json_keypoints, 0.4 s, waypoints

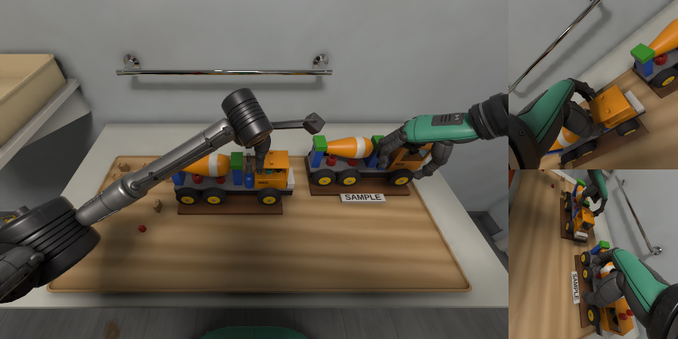R 439 -303 938, 1 -1 -100, 54 84 0, 50, tips 15 14 124, 23 79 125, 6 80 126, -10 40 66, -21 39 60. L 503 -13 899, 0 -3 -100, -100 3 0, 54, tips 15 -10 124, 24 -80 126, 7 -80 125, -10 -42 56, -22 -42 51. Base. Head 0 43. Camera 135 0 1293, 64 0 -77, 0 -100 0
{"right": {"points": [437.9, -301.9, 1058.0, 420.0, -332.1, 938.0, 458.0, -273.1, 938.0], "thumb": [15.3, 14.3, 124.1], "index": [23.5, 79.4, 125.4], "middle": [6.1, 79.6, 125.6], "ring": [-9.8, 40.0, 66.1], "little": [-21.4, 39.3, 59.5]}, "left": {"points": [502.4, -10.0, 1018.8, 465.5, -12.2, 898.7, 540.0, -14.4, 899.0], "thumb": [14.7, -10.4, 124.4], "index": [23.9, -79.8, 125.6], "middle": [6.7, -79.9, 125.3], "ring": [-10.0, -42.3, 56.0], "little": [-21.8, -41.7, 51.3]}, "base": [0.0, 0.0, 0.000], "head": [0.001, 0.751]}

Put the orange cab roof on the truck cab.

{"right": {"points": [437.9, -302.0, 1058.1, 420.1, -332.2, 938.1, 458.0, -273.2, 938.1], "thumb": [15.4, 14.3, 124.1], "index": [23.5, 79.4, 125.3], "middle": [6.1, 79.7, 125.6], "ring": [-9.9, 40.2, 66.2], "little": [-21.1, 39.4, 59.7]}, "left": {"points": [501.4, -10.3, 1024.2, 457.2, -12.1, 904.1, 546.2, -14.8, 904.4], "thumb": [14.7, -4.2, 124.4], "index": [23.9, -88.1, 125.6], "middle": [6.7, -88.0, 125.3], "ring": [-10.0, -41.3, 60.0], "little": [-20.8, -39.1, 55.4]}, "base": [0.0, 0.1, 0.000], "head": [0.002, 0.751]}
